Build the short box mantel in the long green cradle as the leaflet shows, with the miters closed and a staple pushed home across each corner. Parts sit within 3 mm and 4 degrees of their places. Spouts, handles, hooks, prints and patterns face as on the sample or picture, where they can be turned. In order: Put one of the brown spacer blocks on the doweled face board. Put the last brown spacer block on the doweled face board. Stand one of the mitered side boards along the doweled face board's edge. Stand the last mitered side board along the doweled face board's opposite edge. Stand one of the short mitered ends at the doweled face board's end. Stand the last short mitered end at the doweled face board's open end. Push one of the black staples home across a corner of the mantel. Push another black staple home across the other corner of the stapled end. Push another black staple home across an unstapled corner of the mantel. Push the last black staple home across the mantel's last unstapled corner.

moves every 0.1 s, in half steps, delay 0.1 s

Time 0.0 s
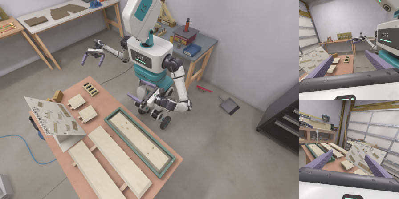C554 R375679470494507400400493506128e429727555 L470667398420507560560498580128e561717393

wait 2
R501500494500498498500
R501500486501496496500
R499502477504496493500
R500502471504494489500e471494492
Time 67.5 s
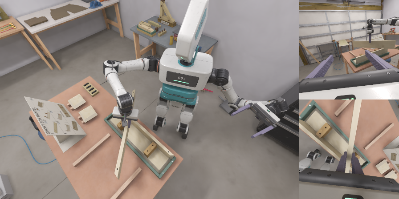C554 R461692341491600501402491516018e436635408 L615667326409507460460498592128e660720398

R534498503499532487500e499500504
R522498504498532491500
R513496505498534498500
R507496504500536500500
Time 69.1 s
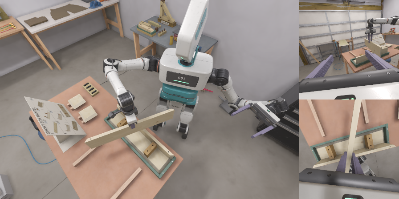C554 R466692340500600500471500596018e437632409 L615667327409507460460499592128e660720398

R492498490500534500500
R490498490500536500500
R490498490500536500500
R490498490500534500500
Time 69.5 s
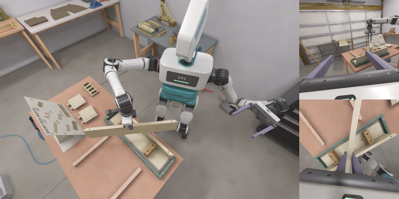C554 R465692338500600500495500600018e438632408 L615667327409507460460498592128e660720398

R490498490500534500500
R488498489500536500500
R488498487500536500500
R488498487500536500500
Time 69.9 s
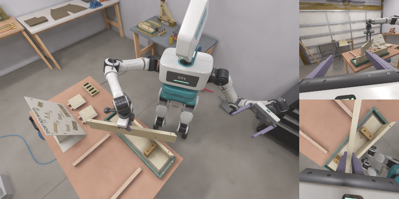C554 R462692336500600500523500597018e439632407 L615667327409507460460498592128e660720398

R488498487500534500500
R486500487498534500500
R485510485498536500500
R486524487500534500500
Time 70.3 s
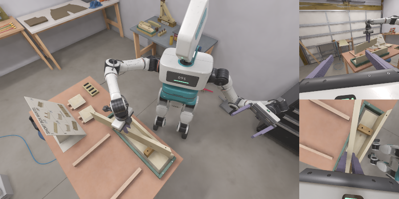C554 R459692333500600500549500587018e440632405 L615667326409507460460498592128e660720398

R490544490500528500500
R491556492500520500500
R495562497501512496500e492522498
R498560500499506494500e489522502
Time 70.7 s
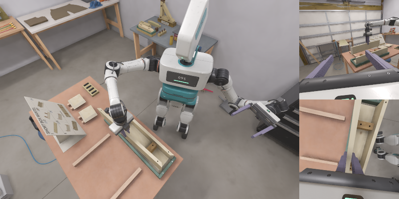C554 R457702330500600500567500574018e439636404 L615667327409507460460498592128e660720398

R500546502499500494500e491518504
R499528504499500494500e491518502
R502510502e495508503
hold
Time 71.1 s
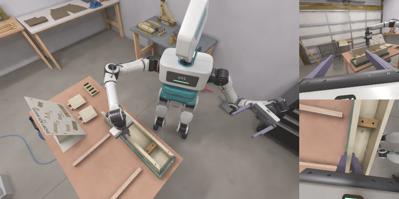C554 R456713331505600499569497572018e437640404 L615667326409507460460498592128e660720398

hold
hold
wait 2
R502500500
R504504503
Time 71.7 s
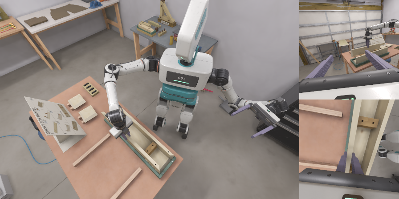C554 R456713331506600499569497572018e437640405 L615667327409507460460498592128e660720398

R504510503
R501514504500502498500
R501516504
R499516504
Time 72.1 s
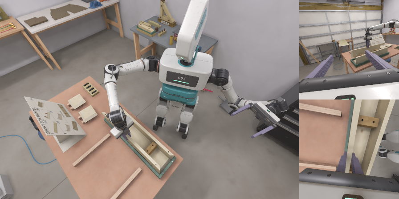C554 R457716331506600499570496572018e437641405 L615667327409507460460498592128e660720398

R497516504
R497514504502500500500
R499514504502500502500
R500516502502500502500
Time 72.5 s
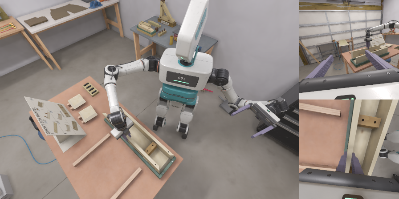C554 R456720332506600500570496572018e436643405 L615667327409507460460498592128e660720398

R504518499501500504500
R504520499501500506500
R507518497499500506500
R507516497497500504500
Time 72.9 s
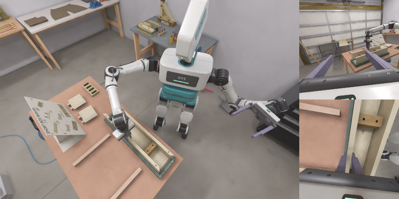C554 R457724332502600500570498571018e437644403 L615667327409507460460498592128e660720398

R504514499497500504500
R502510498
R500510500
hold
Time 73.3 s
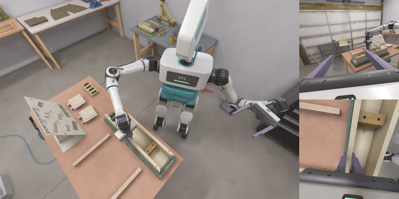C554 R458727331500600499570500571018e437644402 L616667327409507460460499592128e660720398

hold
R500506500
R500504500
R500502500
R500502500498500502522
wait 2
R500502498500500500500
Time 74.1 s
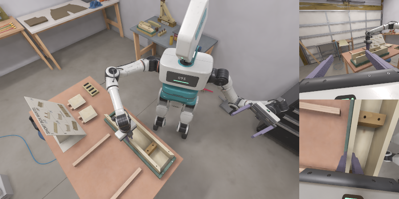C554 R458727332500600499570501571018e437644403 L616667327409507460460498592128e660721398

hold
R500500500
R500498502
R500488502
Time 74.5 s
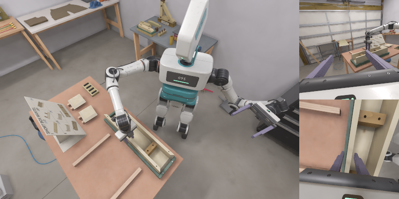C554 R458727331500600499570501571040e437645402 L616667327409507460460498592128e660720398

R498474502498500502500
R488458510495500505500
R477446524494500509500
R459450542489500512500
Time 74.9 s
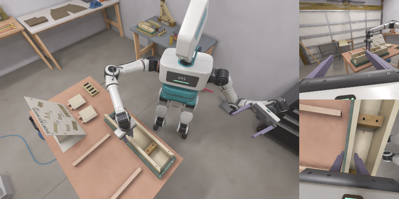C554 R457722332498600497570504572040e436642405 L616667326409507460460498592128e660720398

R443464560485500515500
R432480570484502517500
R429492575484502519511e460506606
R429500577484500519500e465520611
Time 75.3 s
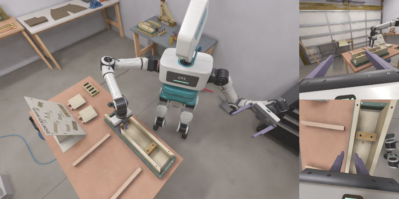C554 R445713344487598486569519570040e428639423 L615667327409507460460499592128e660720398

R431502578484500517500e470540616
R430506580487500516500
R431504578487500516500
R429504577487500516500
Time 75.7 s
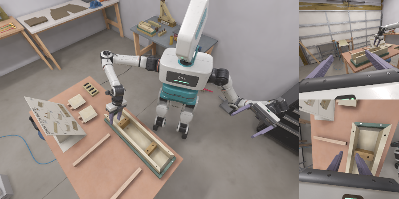C554 R430714362474593474565537566051e421647449 L615667327409507460460498592128e660720398

R428504579487502516500
R428502581487502514500
R428502579489502514500
R430504580489502512500
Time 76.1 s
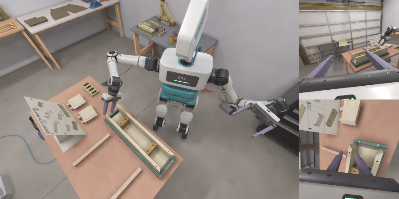C554 R414714379464586464560551561051e425666477 L615667327409507460460498592128e660720398

R430506580492502511500
R430508582494500507500
R432508582497500505500e565546560
R434508582497502504500e560540547
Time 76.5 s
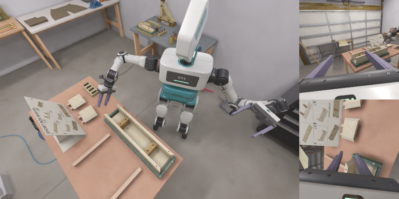C554 R399715397457580458556560557051e439681496 L616667327409507460460498592128e660720398

R432508582497502504500e553530538
R432512582497500504500e548522532
R432512580495500505500e542518525
R432514580495502505500e537518520
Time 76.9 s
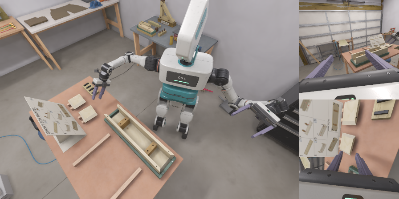C554 R382718417455577456555563555051e454689507 L616667327409507460460498592128e660720398

R432514580495502505500e530516512
R432516580494502507500e527516510
R433520578494500509500e522518504
R435522578492500511500e516520499
